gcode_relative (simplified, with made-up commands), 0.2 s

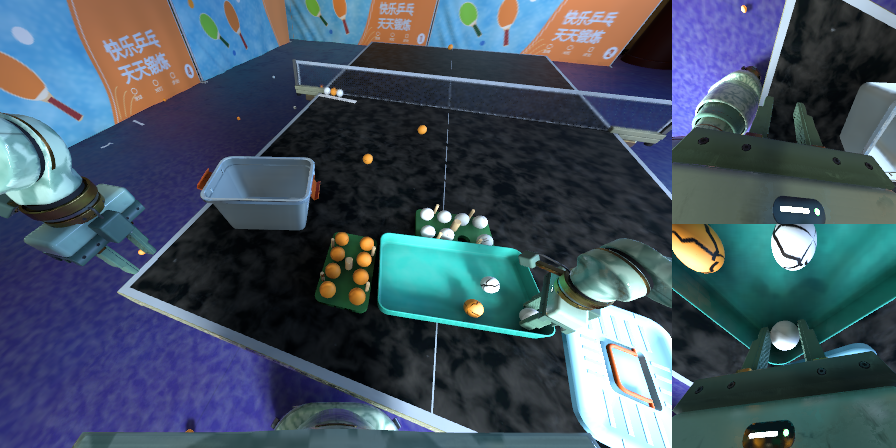R 337 -428 791, 1 0 -100, 81 -59 1, 38. L 379 348 959, 0 0 -100, 97 -22 0, 30. Base. Head 0 50. Camera 172 0 1299, 64 0 -77, 0 -100 0

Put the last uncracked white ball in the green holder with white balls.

T1 G91 G1 X0.2 Y0.0 Z4.8 A0.0 B0.0 C0.0 S36.2
